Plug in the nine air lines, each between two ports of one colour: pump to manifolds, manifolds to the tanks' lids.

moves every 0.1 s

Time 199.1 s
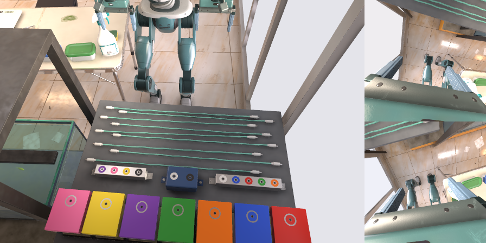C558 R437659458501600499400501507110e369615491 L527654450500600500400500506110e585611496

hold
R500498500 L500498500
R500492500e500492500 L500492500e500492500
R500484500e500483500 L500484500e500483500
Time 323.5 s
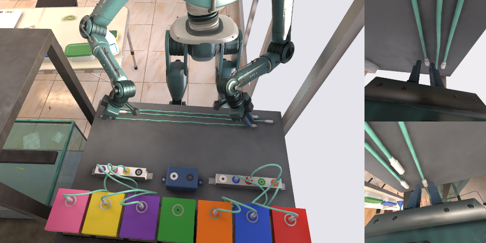C558 R415718396442582504492500400022e411658458 L568719385553582477539500592022e598676445

R496510496 L502510497
R499508498 L500509497
R501505499
L499503498
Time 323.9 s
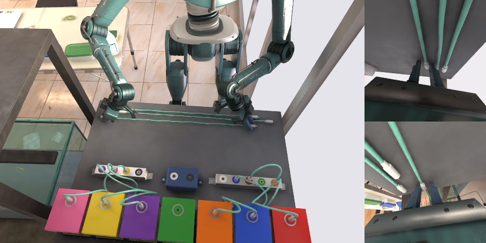C558 R413722395442581504492499400022e412659457 L569722384553582477539500592022e597676445

hold
hold
R501503500500500499478 L499503498500501501478
hold
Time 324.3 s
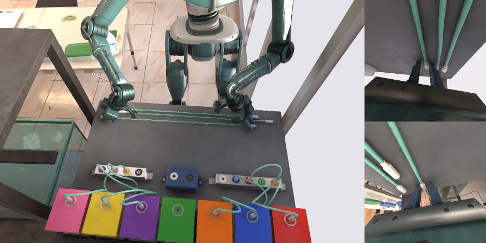C558 R413722396442581505491500400019e412659457 L569722384553582478539499592022e597676445

hold
hold
hold
hold
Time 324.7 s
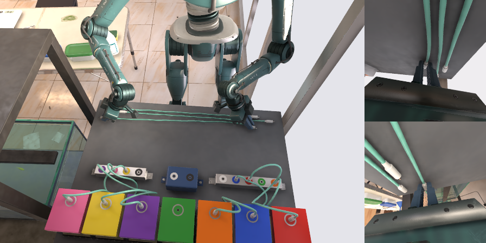C558 R414722396442581505491500400010e412659457 L568722384553582477540500592010e597676445

R501497498498501498500 L499497499499498503500
R502486497496503495500 L497485498498496506500
R504473492494505492500 L495473493497494510500
R506466484493506489500 L493467485496491513500
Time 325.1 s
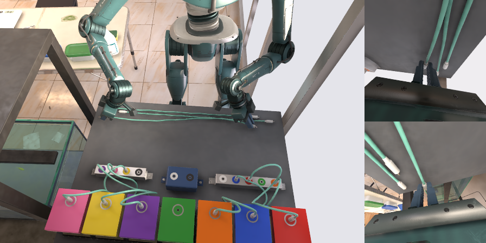C558 R415716394448585503487495401010e410657458 L567716382547585478535505594010e598676445

R506468473492507488500 L491470476496490515500
R506473462491508488500 L490475468495489515500
R506476457491508488500 L490479463495489515500
R506477455491508487500 L490481461495490515500e482494482
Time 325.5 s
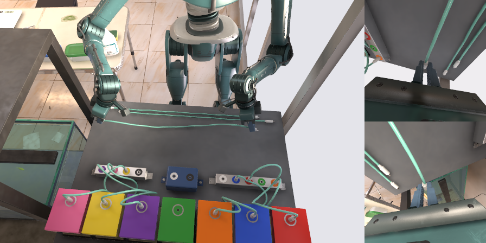C558 R418704380464593497475487404010e411656452 L564705370532592478517518597010e593674438

R507477456490508487500 L490481461495490516500
R510478457490508487500 L490481461495490516500
R515479460490507488500 L491481462495490515500
R519480462490507488500 L492481464495490515500
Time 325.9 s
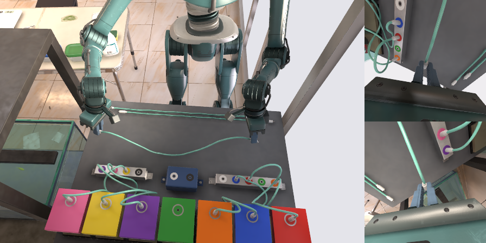C558 R421696364479597489463481409010e416657440 L560698356516596475500525597010e587670430

R523481465490508488500 L494481467495490515500
R528482467491508487500 L496481470495489516500
R534483469491508487500 L499482473495489516500
R537484471490508487500e524508483 L501483476495490515500
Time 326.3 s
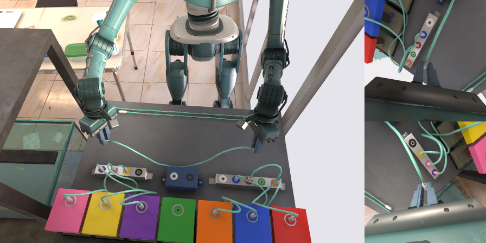C558 R434687348497597476447478418010e424658431 L558689341497595469477530593010e583667424

R540485473490508487500 L503483478495490515500
R541485474490507487500 L504483480495490515500
R542485474490507488500 L505484481495489516500
R543484474490508488500 L505485482495489515500
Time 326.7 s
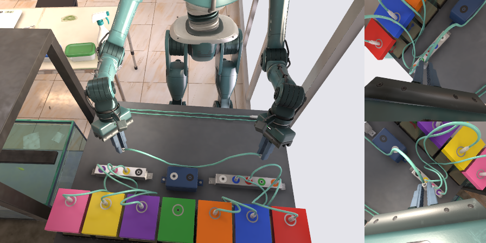C558 R449682338510593464436478426010e434661425 L560683333483591461459529586010e582665421

R542485473491508487500 L505488483495490515500
R541486472491508487500 L505491484495490515500
R538488470491508487500 L506495486495490516500
R538489468490507487500 L505499488495489516500
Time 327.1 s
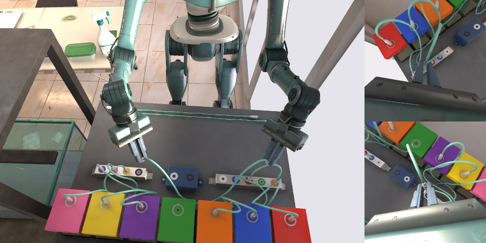C558 R469675325522583449423483439010e446663420 L562678325469581450438523575010e581665421

R535491465490507487500 L505504490495489515500
R534494463490508487500 L505509491495490515500
R531496460490508487500 L505518495495490515500e490511515
R530499457490508487500 L505527499495490515500
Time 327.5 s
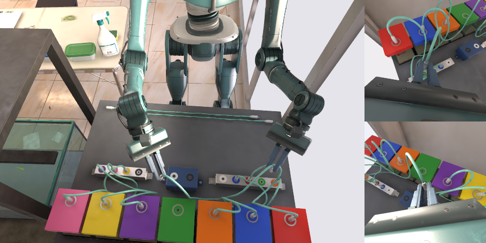C558 R484673310531570436414491449010e457661415 L564682322461569439424512563010e578668426

R525504458491508488500 L504537503496490514500
R520513462492507490500 L503544504496491513500
R513519472494505493500 L502543504497494509500
R505522486 L501534502
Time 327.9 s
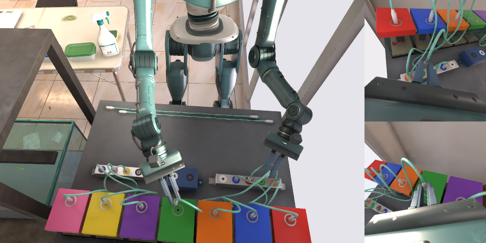C558 R493676296534559427409499458010e466657410 L565697323457559431416501554010e576673435

R500517496 L500521500500499501500
R499511500 L500511500
L500504500500500500500
L500501500
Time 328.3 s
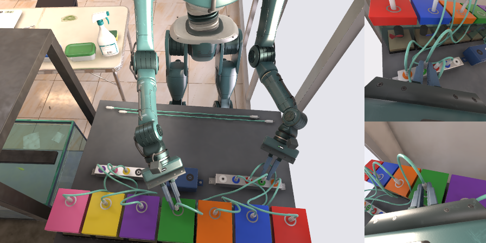C558 R494682294534557425409500459010e467657409 L565705323457557430415500552010e576674435

hold
hold
R501505501 L501504500500500501500
R503508501 L502509500
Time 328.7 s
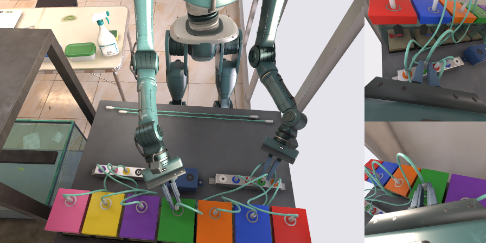C558 R494683294534557425409500459010e467657410 L566706323457557430415499552010e576674435

R503510501 L502510500
R501507500 L501508500
R500507500 L500506500501500500500
R500506500 L500506500
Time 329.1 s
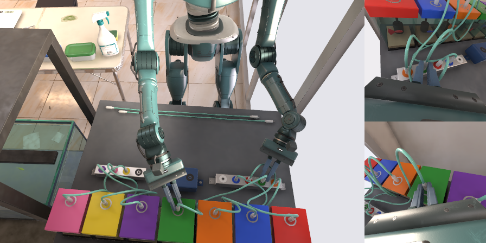C558 R495686294534557425409499459010e467657410 L566709323457557431415499552010e577674435

R499508500501500501500 L501508501
R499513501502500501500 L501511501501500500500
R499517501503500501500 L501515502503500499500
R498522501505500501500 L501518502504500499500
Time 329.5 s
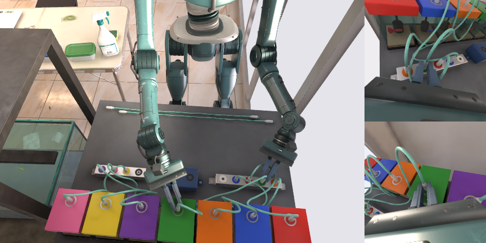C558 R495687294534556425409499459010e467657410 L566710323456557430415499552010e577673435

R497528501506500501500 L501523503505501498500e499499497
R497534502507500502500 L501528504506501498500
R496538502509500503500 L501529505507501498500
R496539503 L501532506508501498500
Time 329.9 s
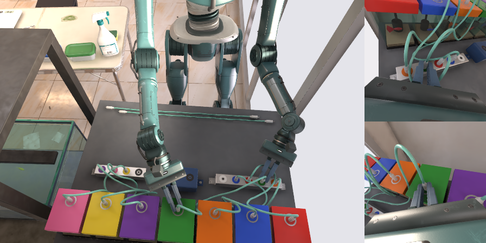C558 R494689294534557425409500458010e467655409 L566711323455556430415498553010e577673434

R496540503509500503500
hold
hold
R496538503 L501531505
R497528502507500503500 L501523504506500498500
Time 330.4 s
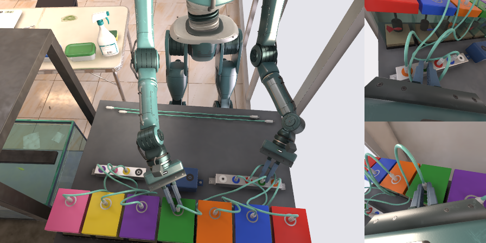C558 R494689294534556425409500458010e467656408 L566711323455556431415498553010e577673433

R498517501505500502500 L501515502504500498500
R499507501503500501500 L501506501502499498500
R500498500501501501500 L501499500500499498500
R500496500500501501500 L501498500
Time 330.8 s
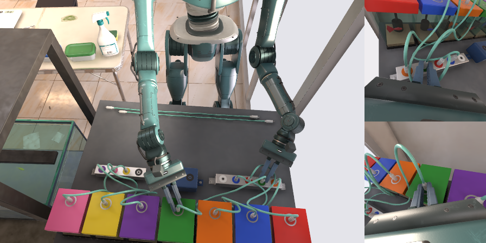C558 R494689294534557425409499459010e467658410 L566711323456557430415499553010e577674435

hold
hold
R500499501500500500500
L501497500
hold
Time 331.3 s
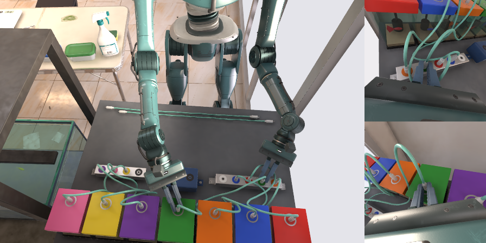C558 R494689294533557425409499459010e467658410 L566711323457557431415499553010e577674435

hold
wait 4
R500499501500500500512 L501497500499500500512
hold
hold
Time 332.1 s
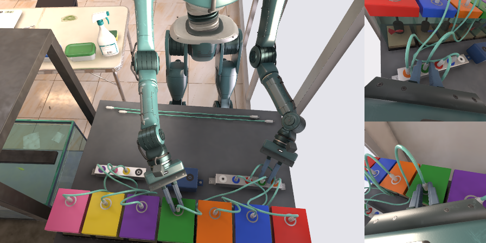C558 R495688294533557425409499459019e467657410 L566710323457557430415500552022e577673435

hold
hold
R498496507 L502497506
R494487517500499501500 L507488514
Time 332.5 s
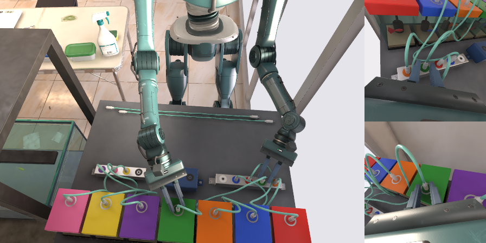C558 R494687295533557425409499459022e467658411 L566710324457557430415499553022e577674436

R492482529502496505500 L508475518502502496500
R493483537505493509500 L505461516504505491500
R495486540508492512500 L500456513506507487500
R495488539509491514500 L498460512507508486500
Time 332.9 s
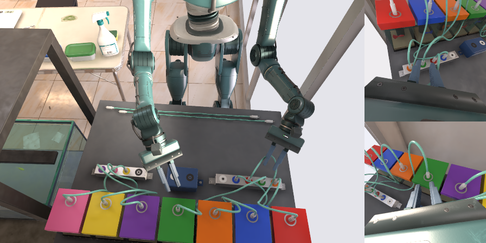C558 R491680309532565431413492452022e461665418 L569696330459565436418506558022e579675438

R495490538509490515500 L497469511508509486500
R494493537509490514500 L497479512508509486500e505493484
R493496536509490514500 L498488512507509485500
R492500535510490514500 L499494513507508485500
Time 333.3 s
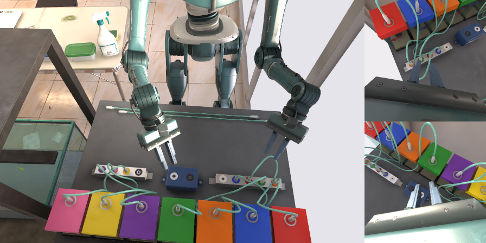C558 R488677322527577442421482441022e454666420 L568686335466578447427514567022e582673433

R491504534510490515500 L500499514508508485500
R489507533509491515500 L499501514508509485500
R488510532509490514500 L499504515507509486500
R487513531509490514500 L500506515507509486500
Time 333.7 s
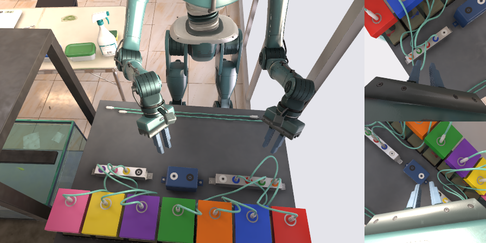C558 R483679338515589457437475427022e448665422 L567686342480590461442521579022e585671430

R486516529509491514500 L500508515507508485500
R485520529509491514500e489502509 L501509514507508485500
R483522528510491514500 L500510515508508486500
R483522527509491514500 L500510515508509486500
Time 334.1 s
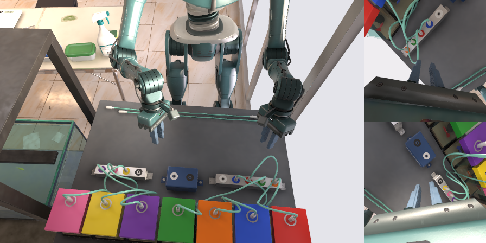C558 R476686350501595469453473416022e442666426 L567690348495596472456523587022e587670429

R484522527509491514500 L500509514507509485500
R484521526509491514500 L501508514507508486500
R486517522507492512500 L501507512506507488500
R490513516505494508500 L500505509504505491500
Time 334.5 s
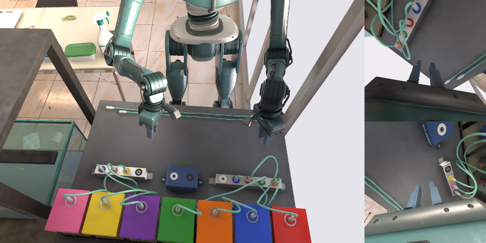C558 R470694359487597479467475409022e437666430 L568693353510598481470521593022e588669427

R494508509503497505500 L500503505502503495500
R497504504 L500502502501501498500
R499501502501500501500 L501501501501500499500
hold
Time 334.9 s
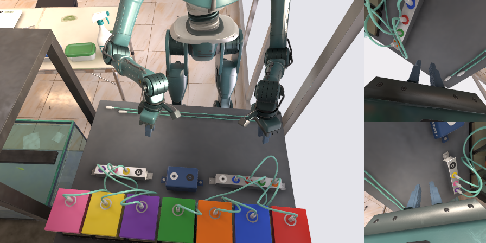C558 R468696363481596482473477407022e435666431 L568694355517597484475520595022e588669427

R500500500
hold
hold
B496497497
B487490491
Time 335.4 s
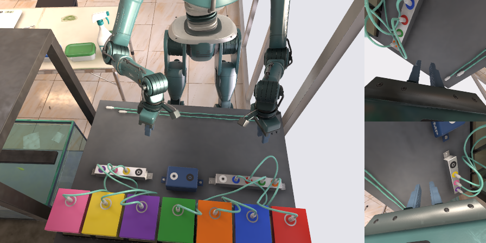C558 R467697364481597482473477407022e435666431 L567694355517597484476520595022e588669427

B474482483
B465476477
B461474475
B465476477
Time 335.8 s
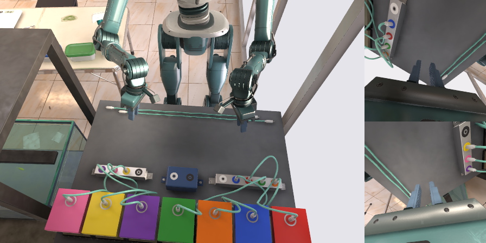C558 R449696383480597483466477409022e423666450 L548694368516597483482520596022e575669436

B474482483
B488491492
hold
L501502498
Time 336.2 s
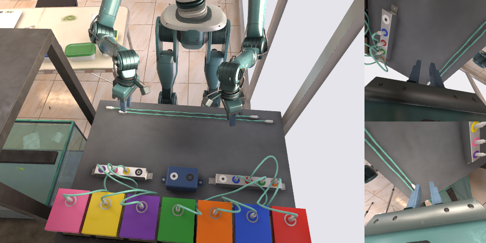C558 R443696390480597483464477410022e417666460 L542694372515597482484520597022e569669442

hold
hold
hold
hold
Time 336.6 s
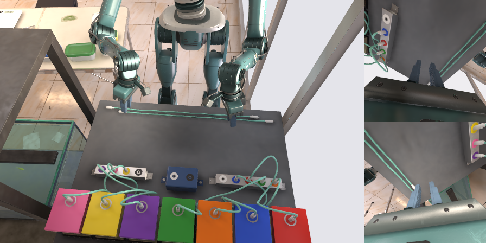C558 R443696389480597484464477409022e417666459 L542694371515597482484520597022e569669441

R499504503502497503500 L510505504501501497500
R497509508504494506500 L520510509503503493500
R496514512506492509500 L531516514505504490500
R495516514508491511500 L537519517505505488500
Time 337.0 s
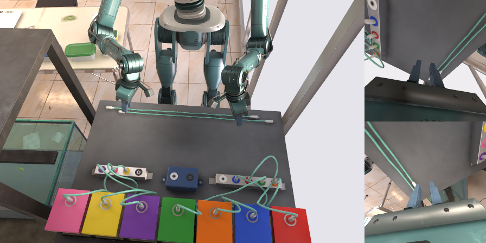C558 R442701392471595488475480405022e417666460 L551699376525596486490517598022e574670444

R495517514508490512500 L540520518505505487500
R495517514508489512500 L541520519506505487500
R495517514509489512500 L542520519506505486500
R495517514509489512500 L541520518506505486500
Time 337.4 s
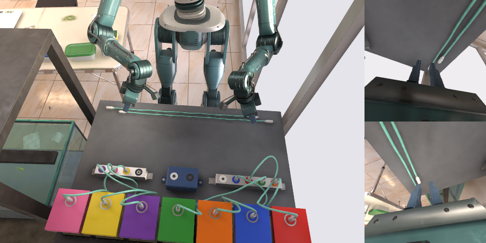C558 R440708398456590493493489401022e416665460 L569707384542590492500509600022e585671450

R495517513508489512500 L539520517506505487500
R496518512507490511500 L535519515506505488500
R497516508506492508500 L525516511504504490500
R498513505504495505500 L514513506503502494500
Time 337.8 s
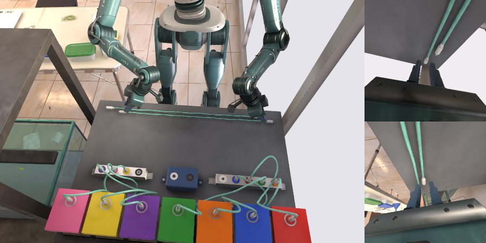C558 R438715402445583495507498400022e416666460 L581715390555583495508501600022e593671455

R499508502502497503500 L507508503501501497500
R500504501 L503504501500501498500
hold
hold
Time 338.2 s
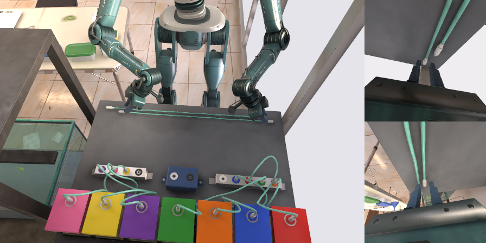C558 R438716403443582495509500400022e417666460 L583716390557582495509500600022e594671456

hold
hold
R492504500500501500500 L508504500
R486508499 L514508499
R486509500 L514510498
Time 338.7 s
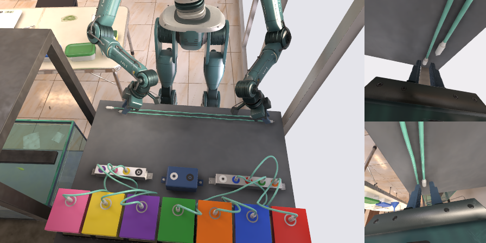C558 R434718403443582495508500400022e416665460 L586719390557582495508500600022e595670456

R493507500 L507510496
R497505497 L503510496
R500503493 L501508497
R500503494 L500505499
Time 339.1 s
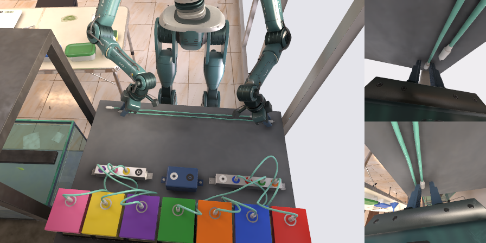C558 R433720401443582495508500400022e415665460 L587722389557582495508500600022e595670456

R501505498
R500506500
R500505500
hold
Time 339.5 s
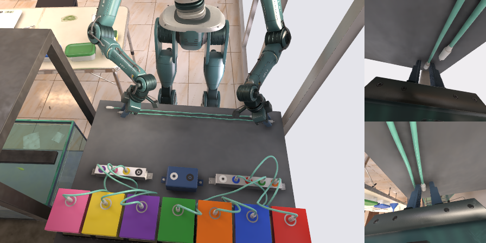C558 R433722401443582495508500400022e416666460 L587722389557582495508500600022e595670456

hold
R500502500500500500478 L500502500500500500478
hold
L499502499500500501500
R500502497500500500500
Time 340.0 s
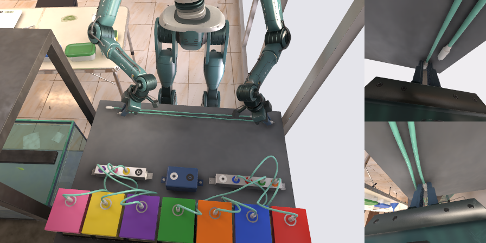C558 R433722401443582495508500400011e416666460 L587722389557582495508500600011e595670456

hold
hold
R501495499499501498500 L499495499499499502500
R503483497497503494500 L497483498498497506500
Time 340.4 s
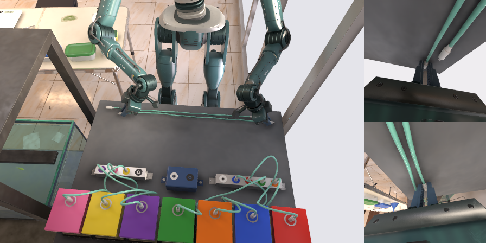C558 R433722401443582496508500400010e416666460 L587722389557582495508500600010e595670456

R504471490494506490500 L494471491496495510500
R505466480493508488500 L491466481494493513500
R505469468492509486500 L488470468493492514500
R505475458492509485500 L487475458493491515500
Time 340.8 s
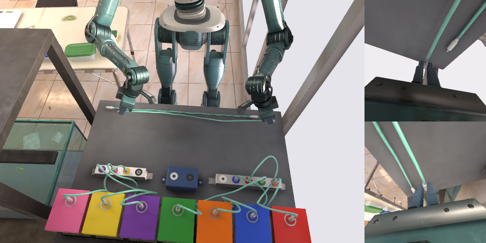C558 R435709393457590493496490401010e414663457 L584709381542590493497509600010e595668452

R504479453492509485500 L487479454493491516500
R503480451491509486500 L487479453493492516500
R504479451491510486500 L486479452493492515500
R505479453491510486500 L486479452492492515500e479484471
